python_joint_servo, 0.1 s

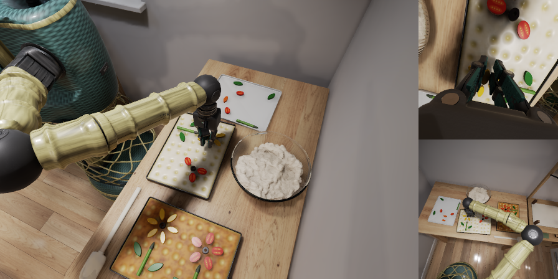R joints 120 46 57 111 -76 -77 -25, 696 -223 70, 0 -8 -100, -99 13 -1, 16. Torso joints 566. Camera 835 -698 802, -15 54 -83, 98 22 -4
arm.servo_j([2.094, 0.795, 0.992, 1.934, -1.335, -1.349, -0.435])
arm.gripper.move(0.016)
torso.move(0.566)

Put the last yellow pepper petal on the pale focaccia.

arm.servo_j([2.100, 0.810, 0.981, 1.941, -1.341, -1.358, -0.450])
arm.gripper.move(0.014)
